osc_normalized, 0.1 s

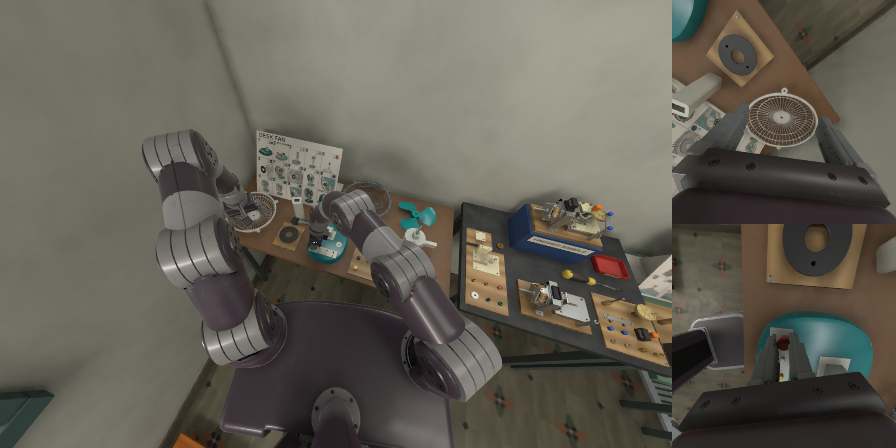R 446 157 60, -1 19 -98, 100 6 0, 18. L 462 401 198, 18 9 -98, -47 88 0, 94. Base. Camera 13 11 898, 54 6 -84, 12 -99 0

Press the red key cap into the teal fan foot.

[0.001, -0.001, -0.028, 0.000, 0.000, 0.000, 1.00, 0.000, 0.000, 0.000, 0.000, 0.000, 0.000, -1.00, 0.000, 0.000, 0.000]
